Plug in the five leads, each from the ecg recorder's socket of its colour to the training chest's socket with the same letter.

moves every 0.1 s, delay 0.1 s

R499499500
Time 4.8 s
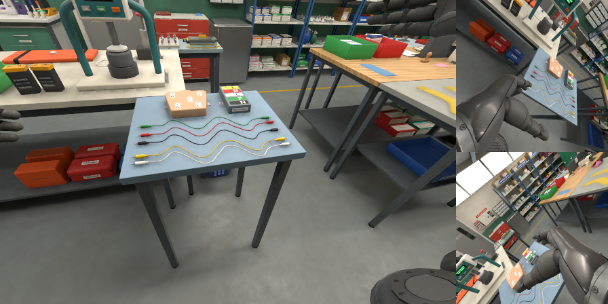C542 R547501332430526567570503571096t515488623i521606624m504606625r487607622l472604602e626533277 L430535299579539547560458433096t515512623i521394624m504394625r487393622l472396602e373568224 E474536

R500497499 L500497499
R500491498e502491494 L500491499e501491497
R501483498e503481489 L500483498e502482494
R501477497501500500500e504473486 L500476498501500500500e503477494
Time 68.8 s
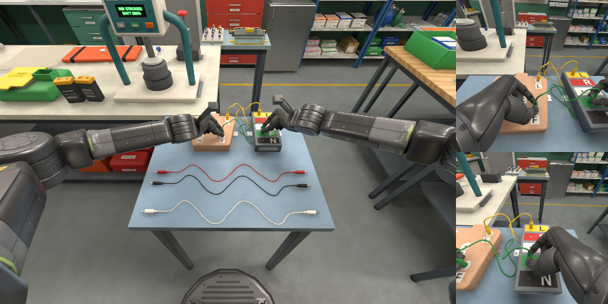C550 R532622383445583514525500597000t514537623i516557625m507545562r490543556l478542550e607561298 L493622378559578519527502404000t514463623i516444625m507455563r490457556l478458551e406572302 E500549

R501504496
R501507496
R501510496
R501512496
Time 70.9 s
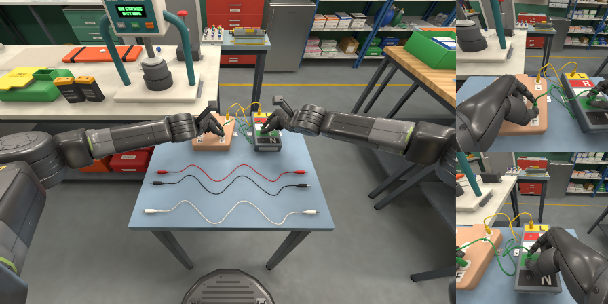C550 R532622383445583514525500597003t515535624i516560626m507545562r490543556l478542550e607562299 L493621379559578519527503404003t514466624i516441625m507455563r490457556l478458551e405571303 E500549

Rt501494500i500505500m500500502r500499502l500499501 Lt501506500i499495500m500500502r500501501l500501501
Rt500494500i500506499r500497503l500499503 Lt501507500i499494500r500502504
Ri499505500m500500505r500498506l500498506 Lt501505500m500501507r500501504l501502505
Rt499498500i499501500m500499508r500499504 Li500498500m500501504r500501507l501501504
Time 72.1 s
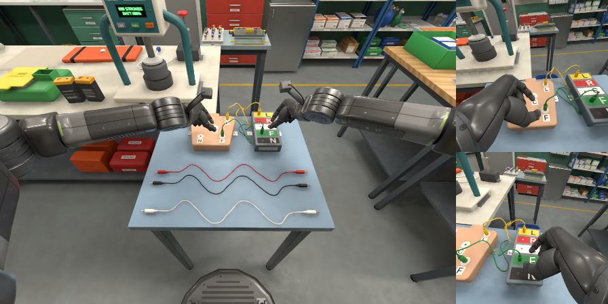C550 R539609377456589512524499597011t515528624i515565625m506544574r490541566l479539559e612553296 L484609373549586517526504403011t515472625i515435625m506457573r490460566l478461558e399561301 E500549

R507482466497497482500 L480483467497502519500m500500501l501500501
R507486463497497481500 L480486465497502520500e494474496
R506489462497497481500 L480489465496502519500e497475497
R507493462497498482500 L481493465496502519500
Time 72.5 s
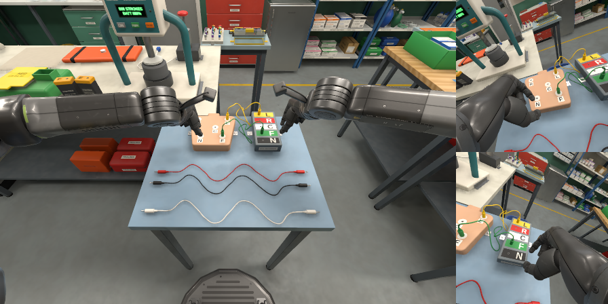C550 R544601361485599507519496598011t515528624i515565625m506544574r490541566l479539559e614542292 L474601358520597511521507402011t515472625i515435625m506457574r490460566l479461559e395547299 E500549

R507496462497498482500e497485500 L481497465497502519500
R507499463497498482500e495485502 L481500465497502520500
R506501463497497481500 L480502465497502520500
R507506462496497481500 L481506465496502519500
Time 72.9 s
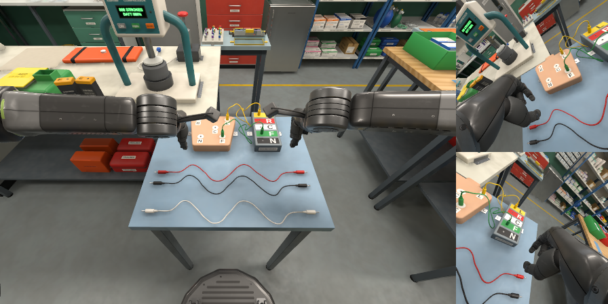C550 R549602346511599504515494599011t515528624i515565625m506544574r490541566l479539559e613537293 L465602343493600507516508402011t515472625i515435625m506457574r490460566l479461559e395542299 E500549

R507510462496498482500 L481510465496502519500
R506516462497498482500 L481515465497502519500
R507520462497498481500 L481519465497502519500e514501509
R507522463497498481500 L481522465497502519500e516502511
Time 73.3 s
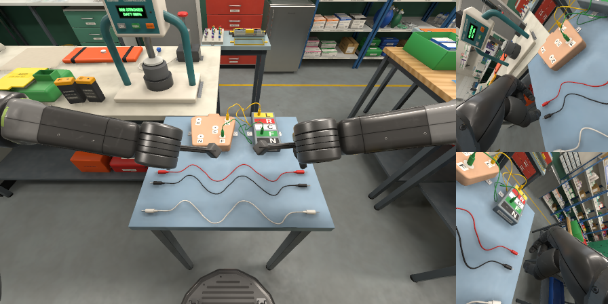C550 R552607332533594502511495599011t515528624i515565625m506544574r490541566l479539559e609537296 L457607330470595503512507401011t515472625i515435625m506457574r490460566l479461559e397541300 E500549

R507523463497497482500e473509522 L481524465497502519500e524499513
R507524464497497482500 L482525466496502520500e532500517
R506522468497498482500e461513525 L484523470497502519500e538501518
R505524473497498482500e451509526 L488524476497502519500e542508519
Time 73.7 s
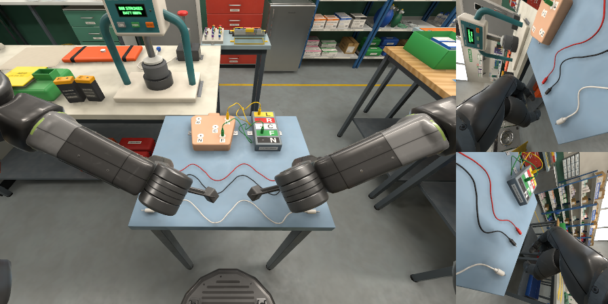C550 R557615317557582500506496600011t515528624i515565625m506544574r490541566l479539559e599539305 L448616316444583500507505400011t515472625i515435625m506457574r490460566l479461559e407540306 E500549

R503522479497498482500e444505525 L491522481497502519500e549506518
R501521486497498481500e445510520 L494521487497501519500e551510516
R500517491497498482500e454515514 L496517492497501518500e542514511
R500511495498499486500e465512508 L499511495498501515500e531514507
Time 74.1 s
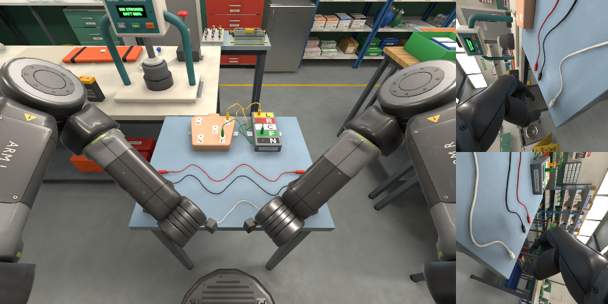C550 R559626309579561500501499600011t515528624i515565625m506544574r490541566l479539559e572546316 L444626308422562498503501400011t515472625i515435625m506457574r490460566l479461559e430546314 E500549

R499506497498499490500e474506505 L501506497498501511500e524509503
R499502499e487501502 L501502499e513502501
R500500499500500498500
R500499499
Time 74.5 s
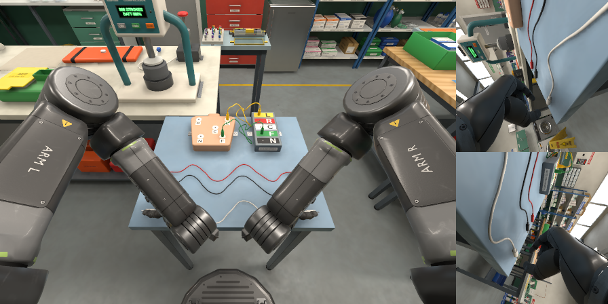C550 R559627309584554499501500600011t515528624i515565625m506544574r490541566l479539559e565548317 L443628308416554498502500400011t515472625i515435625m506457574r490460566l479461559e437548316 E500549

hold
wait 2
R500500499 L500501499
R500501499
L500501499
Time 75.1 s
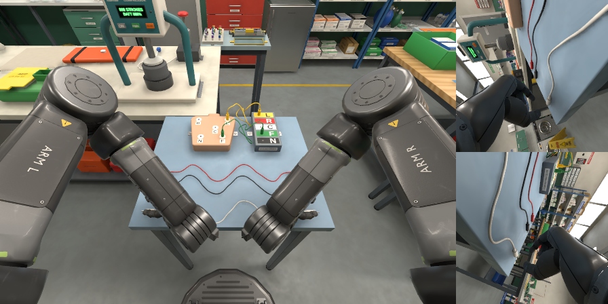C550 R559627309585553499501500600011t515528624i515565625m506544574r490541566l479539559e565548317 L443628308416554498502500400011t515472625i515435625m506457574r490460566l479461559e437548316 E500549

hold
hold
hold
R500506500 L500506499
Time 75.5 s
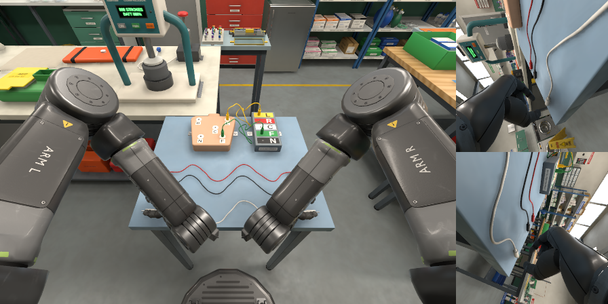C550 R559628309584554499501500600011t515528624i515565625m506544574r490541566l479539559e565549317 L443629308416554498502500400011t515472625i515435625m506457574r490460566l479461559e437549316 E500549

R500514500 L501513499501501501500
R500517500500499500500 L501517499
R500515500 L500515499
R500512500 L499512499
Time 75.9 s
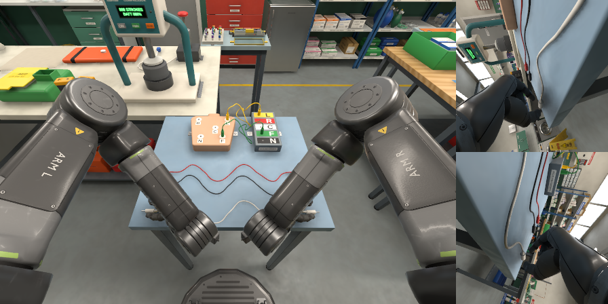C550 R559634309585553500500500600011t515528624i515565625m506544574r490541566l479539559e564552317 L444634308415553499502500400011t515472625i515435625m506457574r490460566l479461559e438553316 E500549

R500507499 L500507499
R500502499
L500500499
Rt500502500i500497499
Rt501505499i501493498m500500497r500500497l500500498
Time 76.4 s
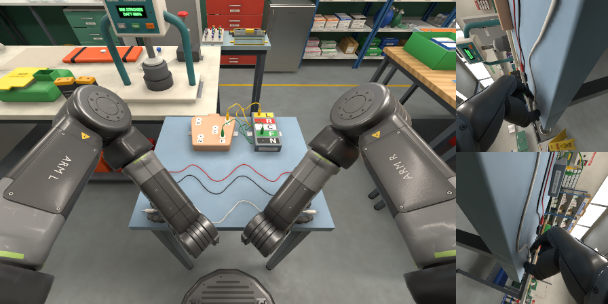C550 R559636309584554500500500600011t515528624i515565625m506544574r490541566l479539559e563555317 L444637308415553499502501400011t514471624i515435625m506457574r490460566l479461559e439556316 E500549

Ri501494499 Lt501497500i500502500
Rm500500497l501500497 Lt501495500i500504500
Rt500502500i500498500m500500497r500500497 Lt501494500
Rt500502500i500498499m500500497l501501498 Lt501495500i501505500
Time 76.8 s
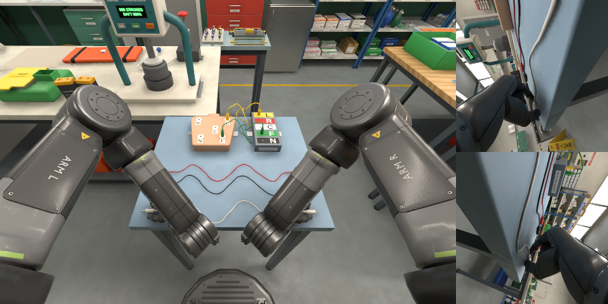C550 R559636309584554500500500600004t515533623i516560624m506544571r490541563l479539557e563555317 L444637308415553499502501400007t514469625i515436626m506457574r490460566l479461559e439556316 E500549

Rt500502500i500497499m500500497r499500497l500500498 Lt501495500i501506500
Rt500502500m500500497r499500497l500500498 Lt501495500i501506500
Rr500501498l500501498 Lt501495500i501507500
Rt500502500m500501498 Lt500499499
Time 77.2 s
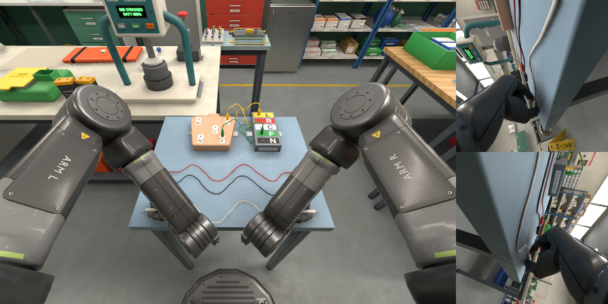C550 R559636309584554500500500600002t515534623i516558624m506544567r490540560l479540554e563555317 L444637308415553499502501400002t515464625i515439626m506457574r490460566l479461559e439556316 E500549

Ri500498500r500501499 Lt501494498i501508497m500500499r500500499
Rt500503499 Lt501489496i502513495m500500497r500500497l500500498
Ri500497500 Lt502484494i503516493
R500496499t501504499i501496499 L500496498m500500497r500500497l501500497
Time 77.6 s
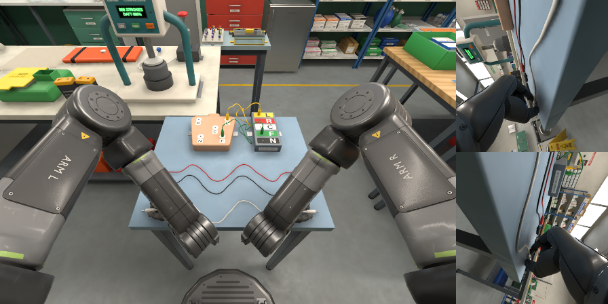C550 R559636309584554500500500600002t515534623i516558624m506545565r490542559l479541553e563555317 L444637308415553499501501400000t515463624i516441626m506457573r490460565l479461559e439556316 E500549

R500490500500500501500r500501499 L500491499500500499500t502485495m500500497r500500497
R500481502501501506500 L500480502501499494500t501488496i502513496m500500497r500500497l501499498
R499473505501502511500 L502472504501499489500t501492498i501508498m500500497r500500497l500500498e480468497
R498465510502502514500 L504465509502498486500t501493498i501507498m500500497r500500497l500500498
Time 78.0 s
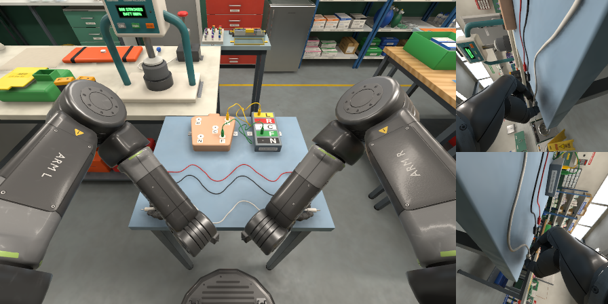C550 R559631310581558500501499600002t516535623i516558624m506545565r490542558l479541553e568547316 L444631309419558499502501400000t515463624i516442626m506456569r490460561l479460555e434548315 E500549

R496461515503502515500 L507461515502498485500m500500497l500500498
R494460521503502516500 L509459521502498484500r500499498l500499498
R493460527502502516500 L512460526502498484500m500499498
R492460533502502516500 L515460532502498484500e470467480
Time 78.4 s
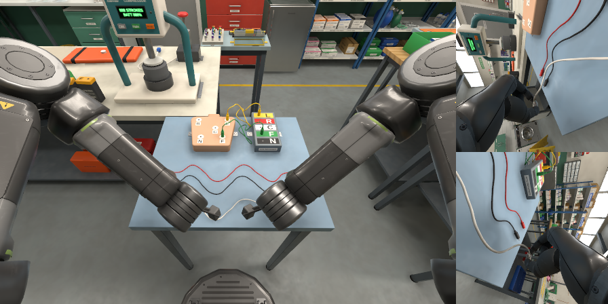C550 R556616318566575500504497600002t516535623i516558624m506545565r490542558l479541553e584528309 L448616317434575499506503400000t515464624i516441626m506456566r490459559l479460553e419531309 E500549

R491461537502502516500 L517461537502498484500e475472480
R490466539503502517500 L518465539502498484500e479481483
R489470541503502517500 L519470540503498484500e483490488
R489475541503502516500i500496499 L518475540503498484500t501492498r500499500e489498493
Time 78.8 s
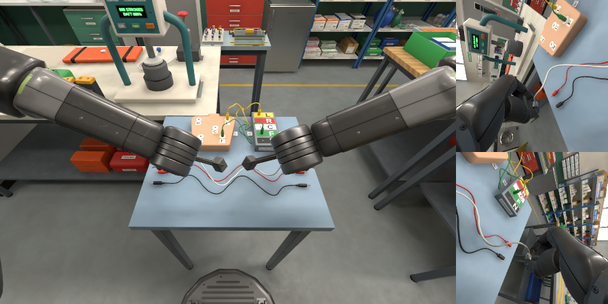C550 R551601334546589500508496600002t516535623i516558624m506545565r490542558l479541553e597520299 L456601333453589500510505401000t515464624i516441626m506455565r490459558l479459553e410522302 E500549

R489479541503502516500i500497499 L518480540503498484500r500499499e492500496
R490485540503502516500t500505499i500495499m500500499l500500499 L518485540502498484500t501491497i501509497
R490490540503502516500t501506498i501494498r500500499 L519490539502498484500t501489497i501510497m500500499r499499499l500499499
R490496540503503516500t501507498i501492497m500500498l500501499 L519496539503498483500t501488496i502512496m500500498r499499499
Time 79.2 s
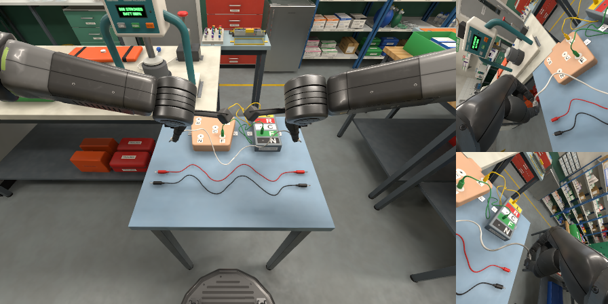C550 R546594352524597502512495599001t515535623i516558625m506545565r490542558l479541552e601522298 L465594350475597501514505401000t515463624i516442626m506455565r490458558l479459552e408524302 E500549

R490501540503503516500t501509498i502491497r499501499l500501499 L518501539503498483500t501487495i502513495
R489507539503502516500t501510497i502490497r499501499 L517507539503498484500t502485495i503515495r500499499l500500499e504517508
R489511539503502516500t501511496i502490496 L518511538503498484500e509518510
R490516539503502516500t501512496i502488496r500500499 L519516537503498484500e509524511
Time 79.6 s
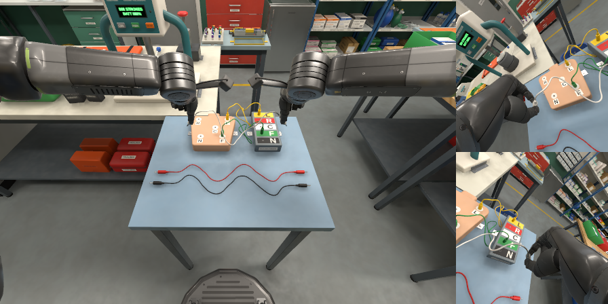C550 R541594367504600504516495599001t516535624i517557625m507545563r490543557l478542551e601527300 L472594366496600504518505402000t515463624i516442626m506455563r490457557l478458552e409529304 E500549

R490520537503502516500 L518520536503498484500i502515494e508527510
R491524533503502516500i501488496 L516523533503498484500e508529509
R492526528503502517500 L513525529503498483500e506530508
R494525522503502517500 L510525522503498483500e502529504
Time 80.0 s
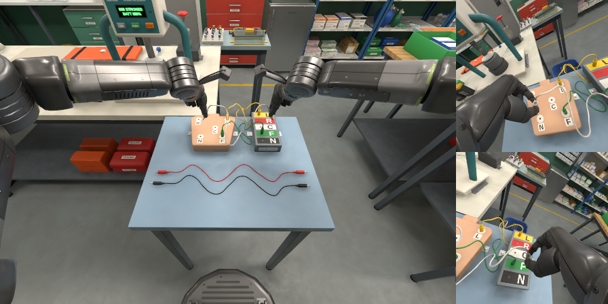C550 R535603385477597508520497598000t515536623i516557625m507545563r490543556l478542551e598540305 L481603383522597508522503403000t515463624i517442626m506455563r490457556l478458551e413542309 E500549

R495522517503503516500 L508523516503498484500
R498521510503503515500 L505521509502497484500
R499518505503502515500 L502517505502498485500t502487496i501513496
R500514501502501511500t502509497i502490496 L499513501502499489500t502489496i501511496r500500499
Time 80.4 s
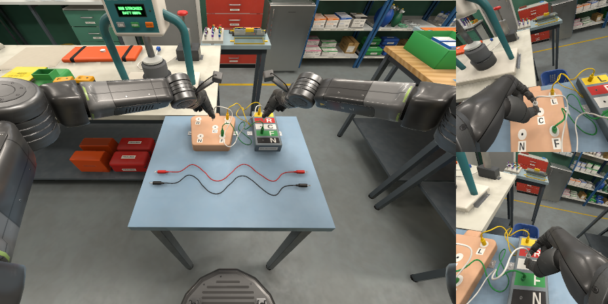C550 R533612392456589512524499597000t515536623i516557625m507545563r490543556l478542551e600550304 L485612390544589513526501403000t515463624i517442626m506455563r490457556l478458551e412553308 E500549

R500511499501501506500t501505499i501494498 L499510499501499494500t502493498i500507498
R499505499t501503500i501496499 L500506498m500500501r500500501l501500501
R500503499m500500501r500500501l501499501 L500504499
R499501499t501505499 Lr500501502
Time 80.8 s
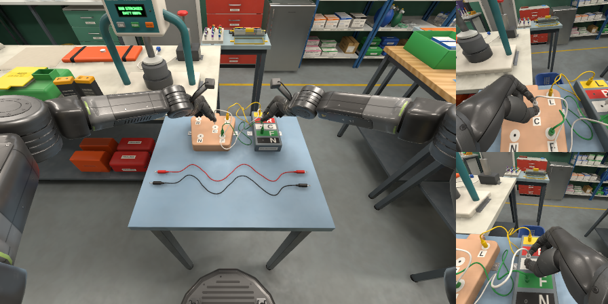C550 R533616393449585513525500597002t516534624i516557625m507545563r490543556l478542551e600553304 L485616391550585514527500404000t515463625i516441626m506455564r490457556l478458551e411556308 E500549

Rt500506498i500494498m500500502 L500500499
hold
hold
hold
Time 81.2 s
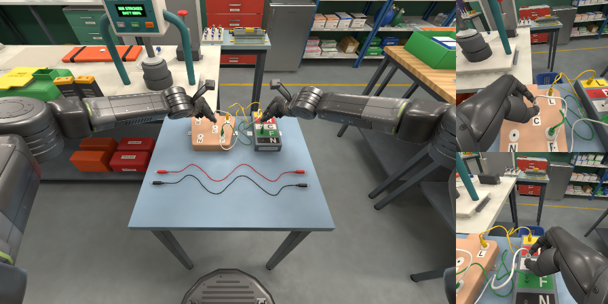C550 R532617393449585513525500597001t515535624i516557625m507545565r490543557l479541552e600554304 L485617391550585514527500404000t516463625i516441626m506455564r490458558l479458552e411556308 E500549

R500500498501500502500 L499501499503500499500
R501502498502500503500 L499503498504500498500
R501503498502500502500 L499504498503500498500
R500502499501500501500 L500503499502500499500
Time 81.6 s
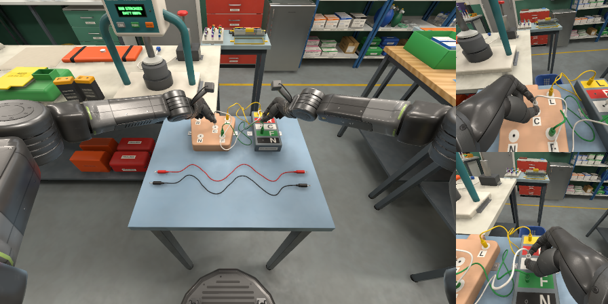C550 R532617392447584514525499597001t515535624i516557625m507545565r490543557l479541552e601555304 L485618391551584517527502404000t516463625i516441626m506455564r490458558l479458552e410558307 E500549

R500503499 L500504499
R500503499 L500504499
R500503499 L500504499
R500502499 L499503499e501499500
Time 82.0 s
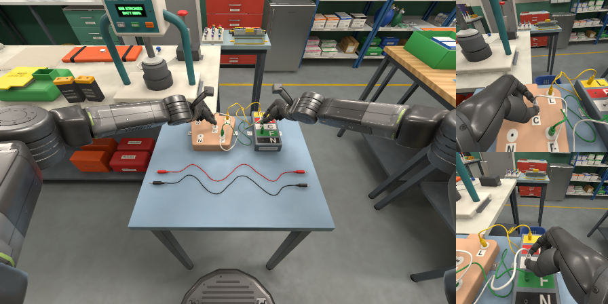C550 R533619392446583515525499597001t515535624i516557625m507545565r490543557l479541552e601557303 L485620391552583518527504404000t516463625i516441626m506455564r490458558l479458552e410561307 E500549

L499501498
Lt500493498m500500501l500501501
R499501499t501505499r500500501
Rt501507499i501493498
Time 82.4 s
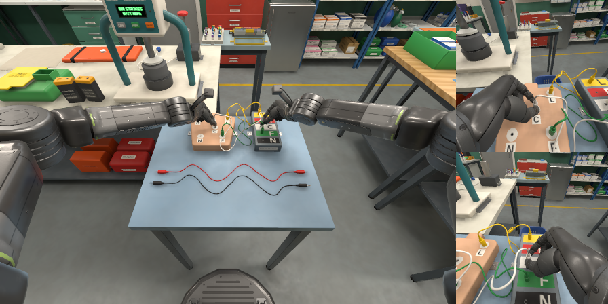C550 R533620393446583515525499597001t515535624i516557625m507545565r490543557l479541552e601557304 L485621391552583518527504404000t516463625i516441626m506455564r490458558l479459552e410560307 E500549

Rt501508498i501491497m500500499r500500499
Rt501510497i502490497m500500498l500501499
Rt501511496i502489496
Rt501515495i502485494 Lt500491497i502509497
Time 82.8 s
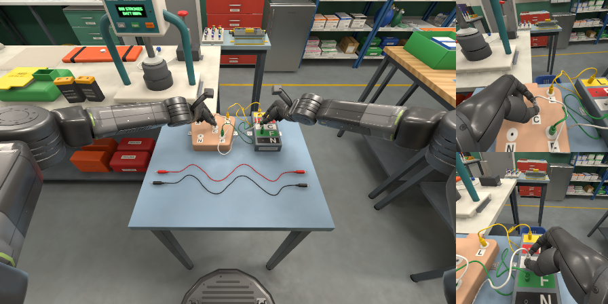C550 R533620393446583515525499597000t516535624i516557625m507545564r490543557l478542552e601557304 L485621391552583518527504404000t515463625i516441626m506455565r490458558l478459553e410560307 E500549

R500500498t502522491i504478490 Lt500488496i502512496m500500499r500499499l500499499
Rt502523491i504478490
R501501499i504477490 L500500499i502512496r500499498
R500502499 L500502499t501488496m500500499l500500499
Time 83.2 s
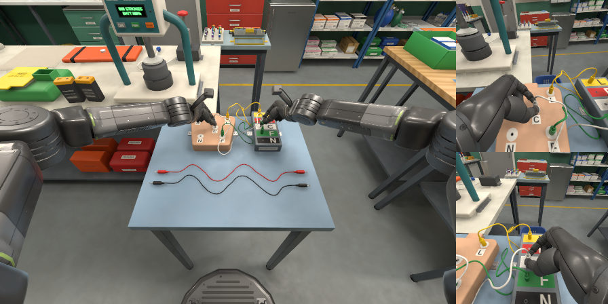C550 R533620393446583515525499597000t516536624i517556625m507545563r490543557l478542551e601557304 L485621391552583518527504404000t515463624i516442626m506455564r490457557l478459552e410560307 E500549

R500503498r500501499 L500503499
R500505498 L499505499t501486495i502515495
R500507499500500500500 L499506499t501483494i502517493
R500507499 L499505499t502481493i503520492
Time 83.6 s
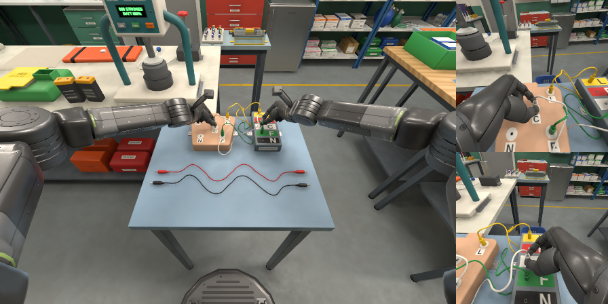C550 R533621393446583515525499597000t516536624i518556625m507545563r490543556l478542551e601558304 L485622391552583518527504404000t515463624i516442626m506455563r490457556l478459551e410561308 E500549

Lt502479492i504522491
R500503499 L500502499t502476490i504523490
R500501499 L500500500t502475489i504524489
R499499499 L500498500
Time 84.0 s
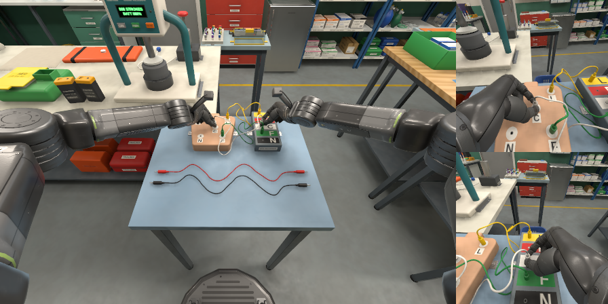C550 R533621393446583515525499597000t516536624i518556625m507545563r490543556l478542551e601558304 L485622391552583518527504404000t515462624i516442626m506455563r490457556l478459551e410562308 E500549

Rt503524490 Ll501499500
hold
Lt502483494i501518493m500499499
Lt502489497i500512496
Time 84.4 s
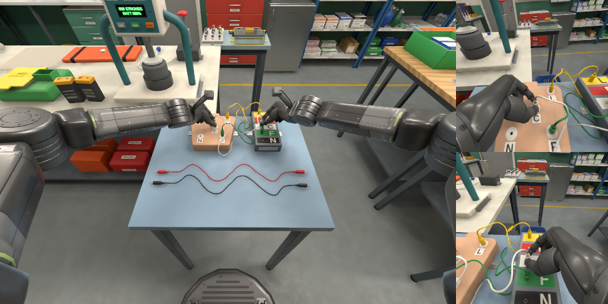C550 R533621393446583515525499597000t516536624i518556625m507545563r490543556l478542551e601558304 L485622391552584518527504404000t515462624i518442626m506455563r490457556l478458551e410561307 E500549

hold
hold
Rt502512496i501488495 L500499499t501494498i501506498
R499499499t500499500i500499500 L500498499t499500500i500501500
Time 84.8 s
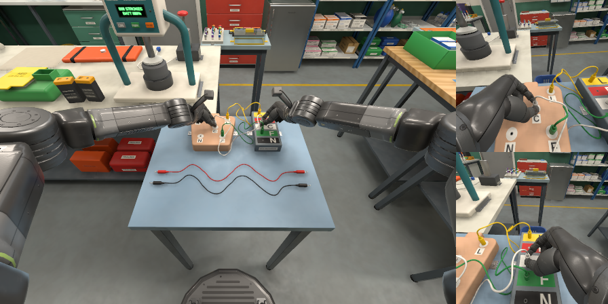C550 R533621392446583515525499597000t516536624i518556625m507545563r490543556l478542551e601558303 L485622391552584518527504404000t515463625i516441626m506454562r490457556l478458551e410561307 E500549

R498498499i500501500 L500496499t500501500i500499500
R497497499t500499500i500501500 L500494500t500501500i500499500
R497497499t500499500i500502500 Lt500502499i499498499
R498497499t500498500i500502500 L500497499t500502499i499497499
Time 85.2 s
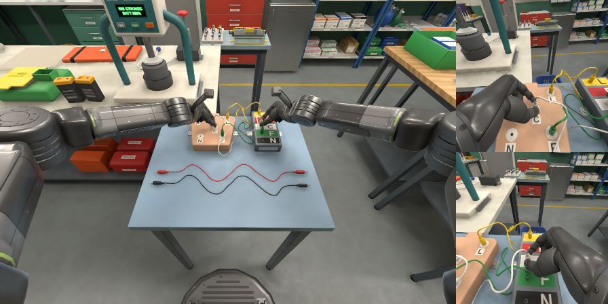C550 R532621392446583515525499597003t516534624i518558626m507545563r490543556l478542551e601558303 L485621391552584518527504404003t514465625i516440626m506454562r490457556l478458551e410561307 E500549

Rt500496500i500503500 Lt500505500i499496500m500500503r500502503l500502502
Rt500497500 Lt501504500i500498500m500501505r500503504l500501502
Ri499503500m500499504r500500503l500500502 Lm500502508r500502507l501502506
R499499500i498502500m500499507r500498506l501498505 Lm500501504l500501503
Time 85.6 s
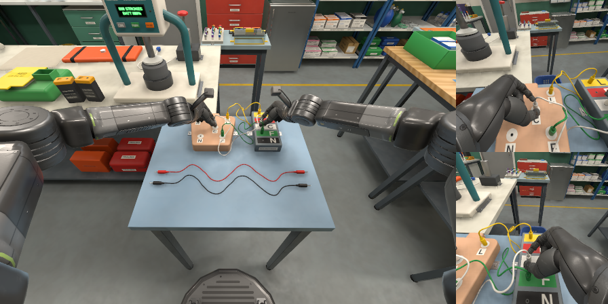C550 R532621392446583515525499597008t515530624i518562626m507544564r490543557l478542551e601558304 L485621391552583518527504404009t515469624i515436626m507456567r490460560l478460554e410560307 E500549

R498499500m500498507r500496505l500499503 Lm500502505r500500504
Rm500500506r500498505l501498505 Lm500501504r500500502l500500502
Ri499500500m500501504r500500503l500499504 Lm500500505r500500502
Rm500500502r500501503l501498503 Lm500500502r500500502
